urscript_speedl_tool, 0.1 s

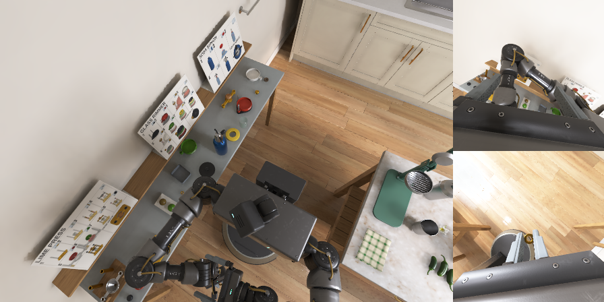R -120 1286 -163, 17 91 -39, -91 0 -41, 19. L -136 859 -85, -92 18 34, 30 -20 93, 110. Base. Camera 2250, -6 92 38, 100 7 0

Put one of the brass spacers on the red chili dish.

speedl(in_tool([-0.005, 0.003, -0.002, -0.02, -0.01, 0.04]), a=5) # right
rq_move(254) # right
speedl(in_tool([0.002, 0.003, 0.008, 0.00, 0.00, 0.00]), a=5) # left
rq_move(0) # left
set_base([-0.021, 0.000, 0.00])
